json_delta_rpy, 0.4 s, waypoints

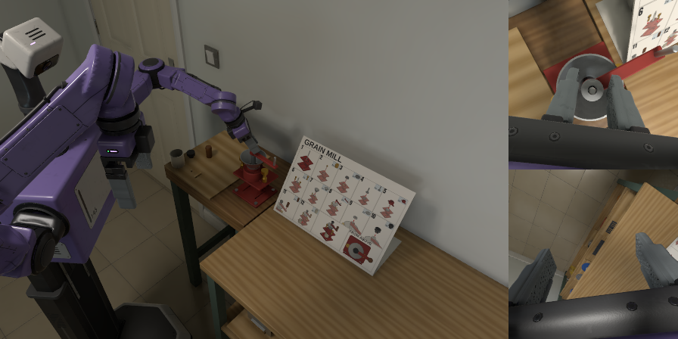R 354 -233 601, 0 0 -100, 0 100 0, 94. L 525 362 233, 45 12 -88, 25 -97 -1, 35. Base. Camera 606 -742 1085, -6 75 -66, 100 7 -1

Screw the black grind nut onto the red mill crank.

{"right": {"position": {"x": 0.2, "y": 0.6, "z": 0.2}}, "left": {"position": {"x": -48.2, "y": 18.4, "z": 13.5}, "rotation": {"roll": -2.6, "pitch": 2.5, "yaw": 8.2}, "grip": 0.42}}
